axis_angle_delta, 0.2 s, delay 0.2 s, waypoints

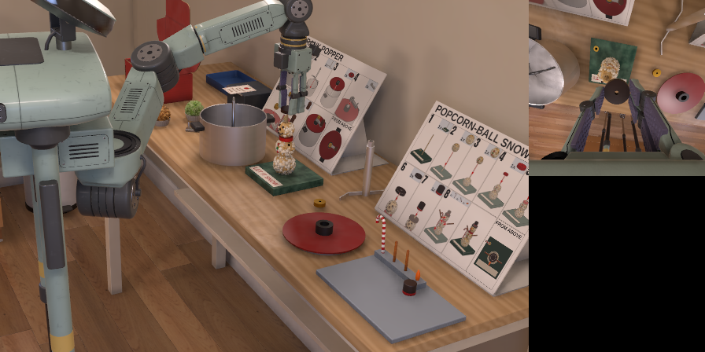R 719 289 220, 0 0 -100, 35 -94 0, 39. Base. Camera 25 -1491 914, 30 85 -42, 95 -32 4

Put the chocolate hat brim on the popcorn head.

position: 0.2 2.1 -0.5; rotation: 0.07 -0.30 -0.95 0.2; gripper: 3.1
base: 0.0 0.0 0.0
